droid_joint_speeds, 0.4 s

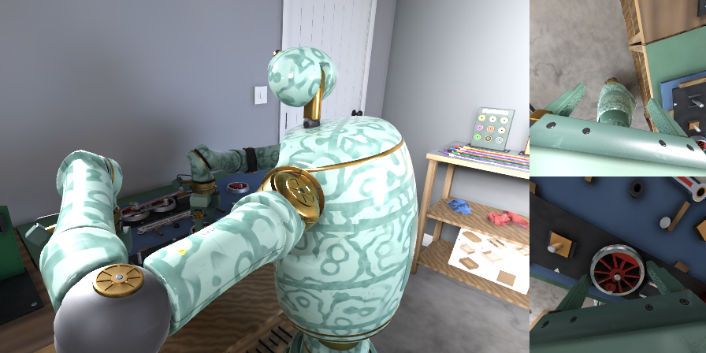R joints 82 15 -74 112 126 -135 -52, 403 -18 42, 0 0 -100, 26 -97 0, 98. L joints 141 85 -118 130 -120 119 -140, 361 367 124, -1 -1 -100, 58 -82 0, 110. Torso joints 253. Base. Camera -58 717 508, 33 -88 -33, -93 -36 1

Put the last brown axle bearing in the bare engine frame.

[0.13, 0.01, 0.00, 0.02, 0.12, 0.02, 0.03, 0.11, 0.00, 0.00, 0.00, 0.00, 0.00, 0.00, 0.00, 0.00, 0.000, 0.000, 0.000, 0.000]
